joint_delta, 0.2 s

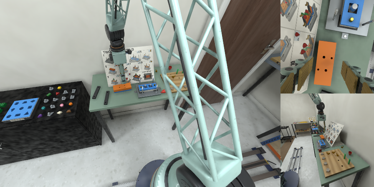R joints -16 36 108 -1 37 105, 731 196 133, -1 -2 -100, -100 -4 1, 72. Torso joints 161. Camera 56 195 726, 63 -13 -76, -20 -98 0

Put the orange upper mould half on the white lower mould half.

R492521502515468492500
